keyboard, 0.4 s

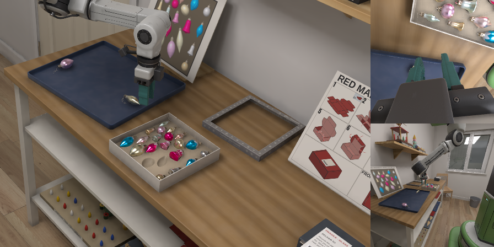R -35 990 1490, 0 100 0, -33 0 -94, 34. Base. Camera 1087, 5 59 81, 100 -9 0

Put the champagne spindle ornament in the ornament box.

> a38 f19 w77 e28
